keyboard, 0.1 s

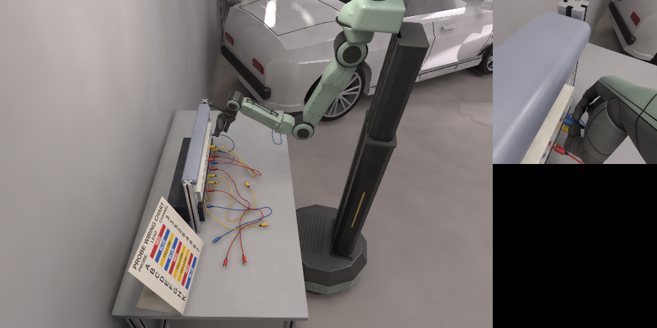R -167 1009 1293, -37 87 -33, -2 34 94, 0, tips 23 42 128, 26 68 132, 8 54 75, -14 51 67. Base. Camera 1977, -1 68 73, 100 1 0

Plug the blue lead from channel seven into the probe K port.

> a1
